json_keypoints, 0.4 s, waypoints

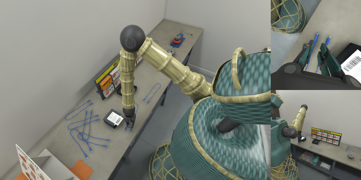R 506 -83 859, 0 5 -100, 99 11 0, 23. Base. Camera 283 292 1912, 24 -54 -81, -94 -35 -4
{"arm": {"points": [506.8, -89.3, 978.5, 485.1, -85.9, 858.6, 527.8, -81.1, 858.7]}, "base": [0.0, 0.0, 0.000]}

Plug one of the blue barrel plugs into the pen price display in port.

{"arm": {"points": [502.6, -91.4, 934.5, 480.9, -87.4, 814.6, 523.7, -82.6, 814.8]}}
